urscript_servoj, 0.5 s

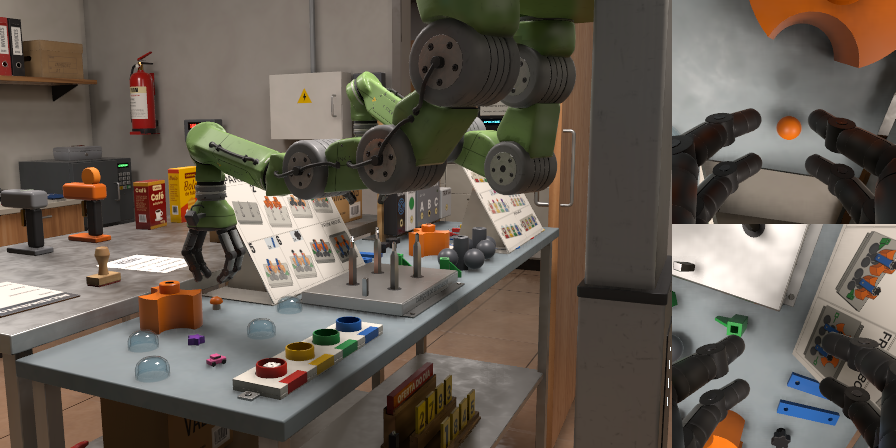R joints 24 9 87 21 111 159 67, 520 -393 1046, 0 0 -100, 94 34 0, 53, tips 18 -35 147, 18 35 147, -18 35 146, -18 -35 146. L joints -16 40 31 32 134 128 -21, 647 41 937, 0 0 -100, 99 16 0, 32, tips 19 24 147, 18 -24 147, -18 -24 147, -18 25 147. Torso joints 722. Base. Camera -223 1124 1241, 47 -87 -15, -88 -48 -2
servoj([0.4192, 0.1496, 1.5198, 0.3680, 1.9307, 2.7715, 1.1610]) # right
rq_move(147) # right
set_thumb([0.018, -0.035, 0.147]) # right
set_index([0.018, 0.035, 0.147]) # right
set_middle([-0.018, 0.035, 0.146]) # right
set_ring([-0.018, -0.035, 0.146]) # right
servoj([-0.2712, 0.7009, 0.5338, 0.5576, 2.3351, 2.2413, -0.3734]) # left
rq_move(190) # left
set_thumb([0.019, 0.024, 0.147]) # left
set_index([0.018, -0.024, 0.147]) # left
set_middle([-0.018, -0.024, 0.147]) # left
set_ring([-0.018, 0.025, 0.147]) # left
set_torso([0.722])
set_base([0.000, 0.000, 0.0000])

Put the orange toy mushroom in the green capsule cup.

rq_move(146) # right
set_thumb([0.018, -0.035, 0.146]) # right
servoj([-0.2565, 0.7511, 0.3974, 0.5503, 2.4264, 2.1062, -0.3046]) # left
rq_move(204) # left
set_thumb([0.019, 0.020, 0.146]) # left
set_index([0.018, -0.020, 0.146]) # left
set_middle([-0.018, -0.020, 0.146]) # left
set_ring([-0.018, 0.020, 0.146]) # left
set_base([0.000, 0.000, -0.0002])
